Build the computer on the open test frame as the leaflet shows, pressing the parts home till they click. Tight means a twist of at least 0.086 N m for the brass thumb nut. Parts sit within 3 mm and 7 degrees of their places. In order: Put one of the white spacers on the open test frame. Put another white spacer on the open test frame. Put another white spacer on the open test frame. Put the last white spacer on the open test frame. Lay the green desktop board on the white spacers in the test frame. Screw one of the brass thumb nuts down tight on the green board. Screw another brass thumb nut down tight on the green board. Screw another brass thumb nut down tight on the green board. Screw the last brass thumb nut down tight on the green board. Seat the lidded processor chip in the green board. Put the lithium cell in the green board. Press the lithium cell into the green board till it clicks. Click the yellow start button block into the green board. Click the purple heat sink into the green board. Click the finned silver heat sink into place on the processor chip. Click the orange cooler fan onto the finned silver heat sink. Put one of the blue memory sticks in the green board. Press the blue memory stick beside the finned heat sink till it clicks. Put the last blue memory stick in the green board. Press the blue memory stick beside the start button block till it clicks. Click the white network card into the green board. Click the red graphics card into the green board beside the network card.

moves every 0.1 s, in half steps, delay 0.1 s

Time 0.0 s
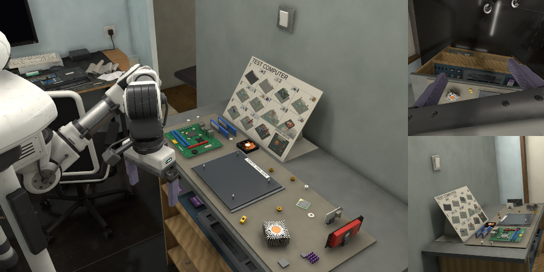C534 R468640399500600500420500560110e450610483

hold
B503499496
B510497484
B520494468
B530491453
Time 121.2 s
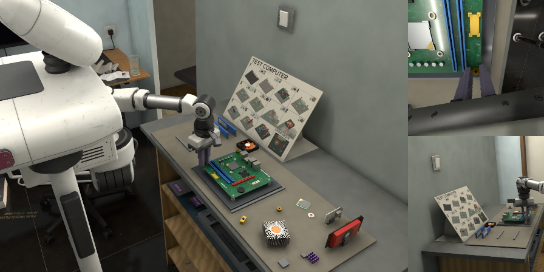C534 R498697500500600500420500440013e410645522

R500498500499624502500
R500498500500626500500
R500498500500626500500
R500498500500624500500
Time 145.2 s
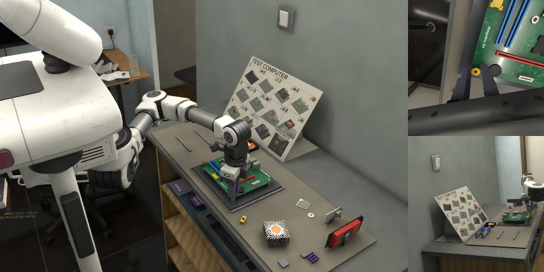C534 R522697461500600500551500586020e456649523

R500500500500450500500
R498500499500404500500
R500500500500380500500e500492500
R500500500500376500500
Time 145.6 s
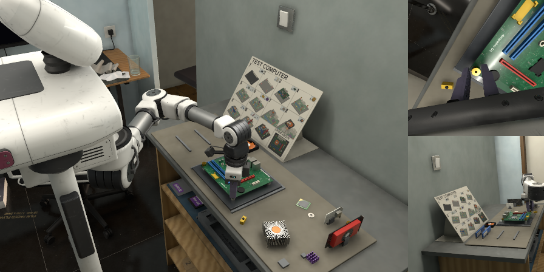C534 R522697461500600500509500600020e456648523

R500500500500376500500
R500498500501376498500
R500500500501374498500
R500500500500374500500
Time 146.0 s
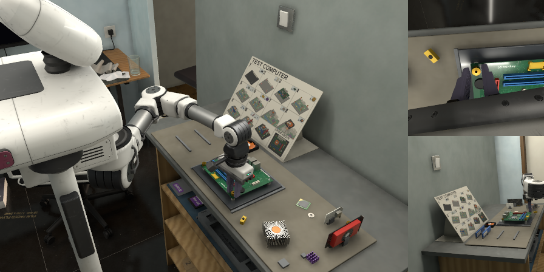C534 R522697461500600501428500569020e456645523

R500500500500376500500e496488502
R500500500500376497500
R500500500501376498500
R500500500500374500500
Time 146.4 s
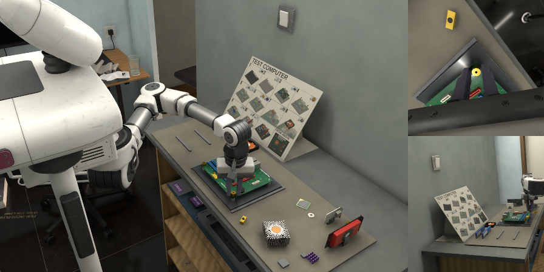C534 R522697461500600500401500486020e456642523

R501500498498374499500
R500500500501376498500
R500500500501376498500e498484499
R500500500501376498500
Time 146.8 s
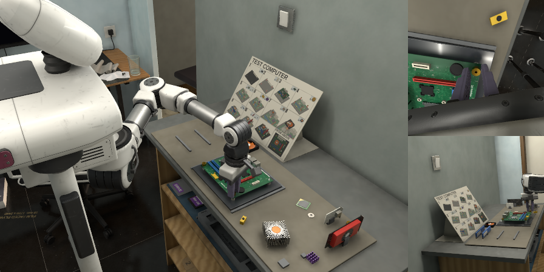C534 R522697461500600501449501414020e455637522

R500500500498374499500
R500500500498374499500
R500500500500374500500
R500500500500376500500
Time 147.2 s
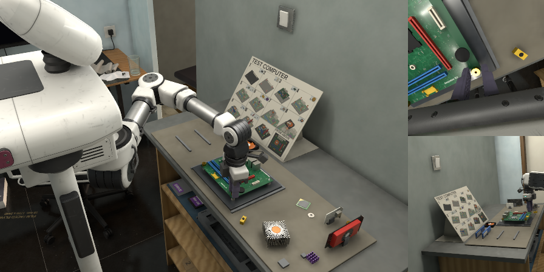C534 R522697461500600500536500407020e455633522

R500498500501376498500
R500498500501376498500
R499500502500374500500
R500500500500374500500e498474493
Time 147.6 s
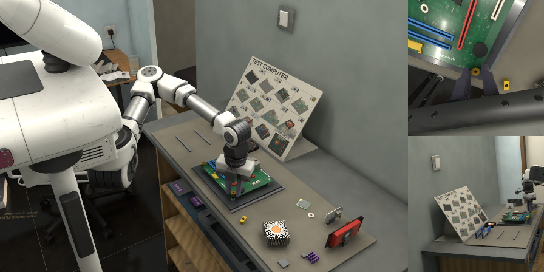C534 R522697461500600500595500469020e454626520

R500500500501376498500
R500500500500384500479
R500500500500424500500
hold
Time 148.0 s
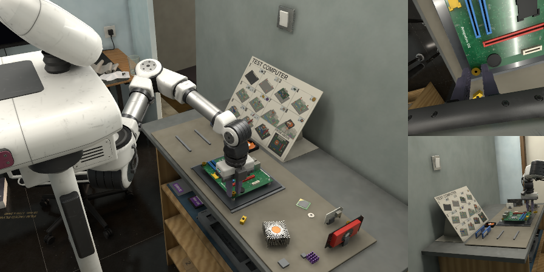C534 R522697461500600500586500551020e454619518

hold
hold
hold
R500500500500550500500
R500500500500600500500
